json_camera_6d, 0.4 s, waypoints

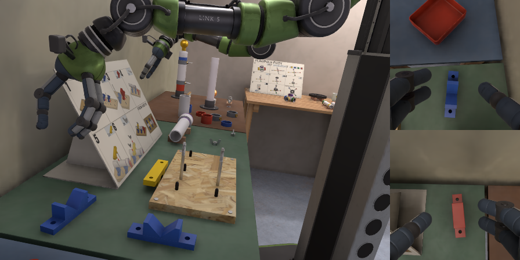R -200 -222 1101, -58 78 26, 3 -30 95, 54, tips 0 -36 145, 12 35 146, -12 35 146. L -231 -10 477, -23 96 -18, -95 -19 24, 55, tips 0 36 146, 12 -35 147, -12 -35 147. Base. Camera 1135, 11 -95 -31
{"right": {"position": [-0.200, -0.222, 1.101], "rotation": [-0.818, -0.555, -0.154, 0.025, -0.301, 0.953], "gripper": 0.054, "thumb": [0.000, -0.036, 0.145], "index": [0.012, 0.035, 0.146], "middle": [-0.012, 0.035, 0.146]}, "left": {"position": [-0.231, -0.010, 0.477], "rotation": [-0.194, -0.229, -0.954, -0.953, -0.186, 0.239], "gripper": 0.055, "thumb": [0.000, 0.036, 0.146], "index": [0.012, -0.035, 0.147], "middle": [-0.012, -0.035, 0.147]}, "base": [0.000, 0.000, 0.000]}

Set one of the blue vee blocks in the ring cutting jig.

{"right": {"position": [-0.210, -0.121, 1.134], "rotation": [-0.818, -0.555, -0.153, 0.025, -0.300, 0.953], "gripper": 0.054, "thumb": [0.000, -0.036, 0.145], "index": [0.012, 0.035, 0.146], "middle": [-0.012, 0.035, 0.146]}, "left": {"position": [-0.242, 0.091, 0.509], "rotation": [-0.194, -0.229, -0.954, -0.953, -0.187, 0.239], "gripper": 0.054, "thumb": [0.000, 0.037, 0.145], "index": [0.012, -0.035, 0.147], "middle": [-0.012, -0.035, 0.147]}, "base": [0.000, 0.000, 0.000]}
